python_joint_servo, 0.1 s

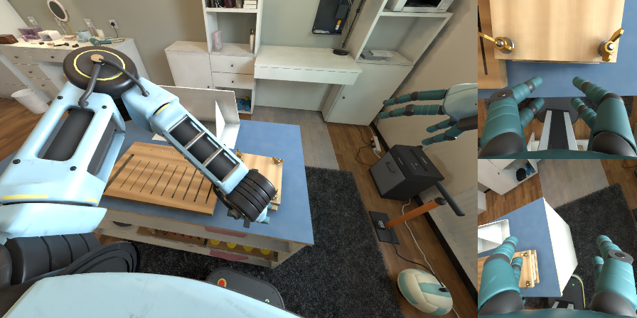R joints 101 68 -76 101 -85 77 -46, 554 -284 1092, 51 27 -82, -7 -93 -35, 112, tips 19 -66 131, 19 66 131, -19 66 131, -19 -66 131. L joints 110 22 -114 136 -102 73 30, 316 46 864, 26 2 -97, 10 -100 0, 43, tips 19 30 131, 19 -30 131, -19 -29 131, -19 30 131. Torso joints 628. Base. Head 17 50. Camera 127 21 1330, 62 19 -76, 29 -96 0
right.servo_j([1.757, 1.191, -1.328, 1.762, -1.486, 1.348, -0.801])
right.gripper.move(0.112)
right.move_thumb(0.019, -0.066, 0.131)
right.move_index(0.019, 0.066, 0.131)
right.move_middle(-0.019, 0.066, 0.131)
right.move_ring(-0.019, -0.066, 0.131)
left.servo_j([1.916, 0.378, -1.982, 2.366, -1.786, 1.273, 0.531])
left.gripper.move(0.043)
left.move_thumb(0.019, 0.030, 0.131)
left.move_index(0.019, -0.030, 0.131)
left.move_middle(-0.019, -0.029, 0.131)
left.move_ring(-0.019, 0.030, 0.131)
torso.move(0.628)
base.move(0.000, 0.000, 0.000)
head.move(0.295, 0.866)

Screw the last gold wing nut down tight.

right.move_thumb(0.019, -0.065, 0.131)
right.move_middle(-0.019, 0.065, 0.131)
right.move_ring(-0.019, -0.065, 0.131)
left.servo_j([1.910, 0.379, -1.992, 2.359, -1.798, 1.268, 0.527])
left.move_middle(-0.019, -0.030, 0.131)
